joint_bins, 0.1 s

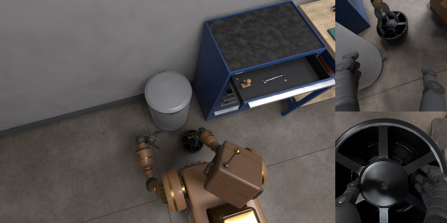R joints 19 -6 30 18 -52 -16, 445 -85 118, -4 34 -94, 99 12 0, 107, tips 0 -66 145, 23 67 145, 0 58 147, -23 58 147. L joints 5 19 87 -123 92 150, 477 227 372, 1 -61 -79, -86 40 -32, 126, tips 0 75 145, 23 -74 147, 0 -74 147, -23 -74 147. Torso joints 396. Camera 101 205 1975, 36 -7 -93, -27 -96 -3

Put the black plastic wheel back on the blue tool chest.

128 128 128 128 128 128 209 128 128 128 128 128 128 128 127 128 128 126 128 128 128 128 128 128 128 255 128 128 128 128 128 128 128 128 128 128 128 128 128
